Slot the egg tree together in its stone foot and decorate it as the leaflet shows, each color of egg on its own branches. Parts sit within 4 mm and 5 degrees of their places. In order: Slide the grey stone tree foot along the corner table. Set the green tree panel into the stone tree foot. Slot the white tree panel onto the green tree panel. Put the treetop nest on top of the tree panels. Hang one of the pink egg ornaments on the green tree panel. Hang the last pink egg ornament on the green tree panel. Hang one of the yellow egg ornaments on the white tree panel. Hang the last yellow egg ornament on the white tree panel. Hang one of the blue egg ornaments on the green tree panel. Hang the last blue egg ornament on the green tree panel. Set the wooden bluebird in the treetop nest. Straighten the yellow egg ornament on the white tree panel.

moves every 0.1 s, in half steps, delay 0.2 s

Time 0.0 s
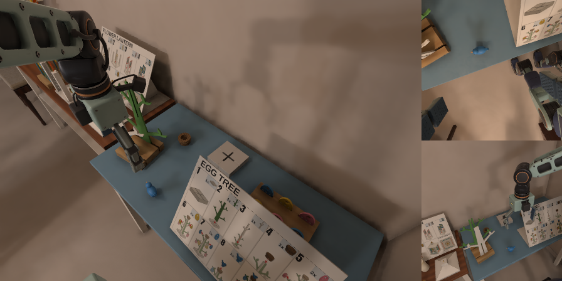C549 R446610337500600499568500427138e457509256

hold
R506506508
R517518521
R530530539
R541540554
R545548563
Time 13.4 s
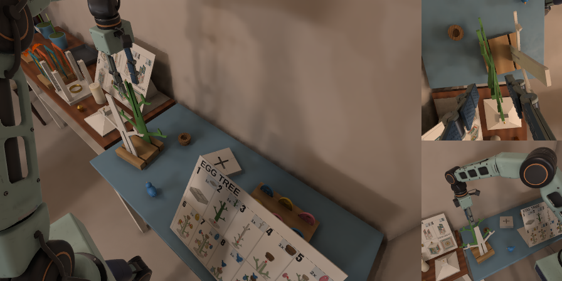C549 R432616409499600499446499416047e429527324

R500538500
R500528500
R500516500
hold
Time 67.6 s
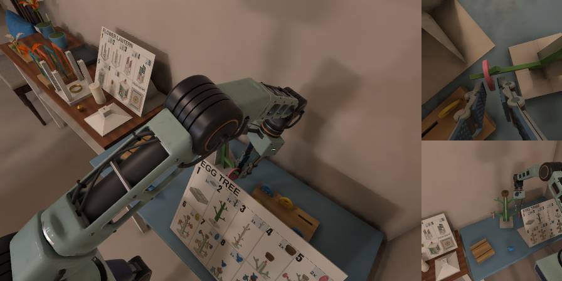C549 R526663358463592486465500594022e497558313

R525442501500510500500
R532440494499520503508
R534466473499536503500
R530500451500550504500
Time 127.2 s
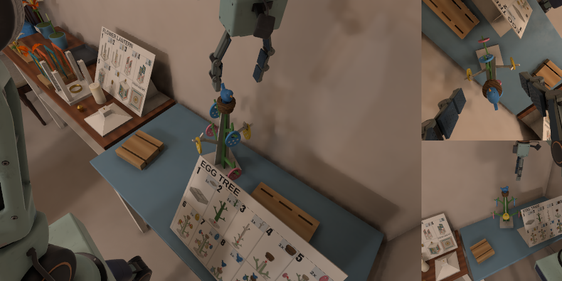C549 R515574361495599512406499465090e445516304

hold
hold
hold
hold
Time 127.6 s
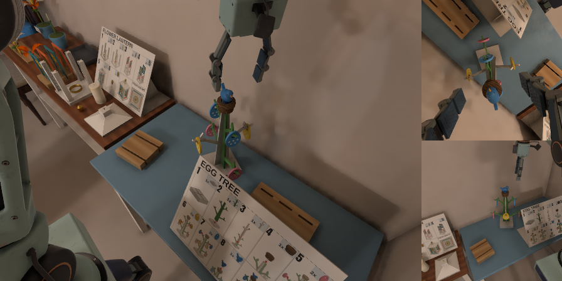C549 R515574361495599512406499465090e445516304

hold
hold
hold
hold
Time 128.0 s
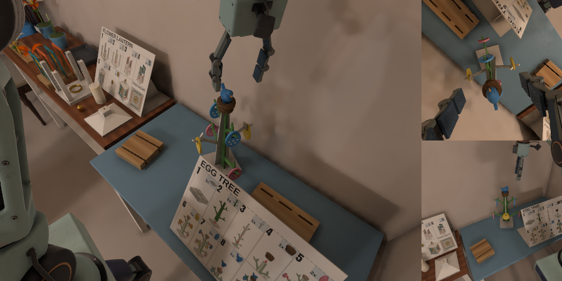C549 R515574361495599512406499465090e445516304

done
